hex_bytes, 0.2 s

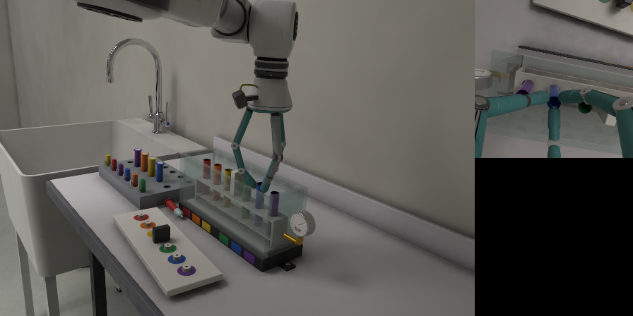R 61 276 711, -1 100 0, -33 0 95, 12, tips 0 -13 199, 11 7 199, -10 6 199. Base. Camera 411, 2 30 95, 100 -5 0

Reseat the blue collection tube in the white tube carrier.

8007FE80B808817807FFF800800800800800800800800800800800800
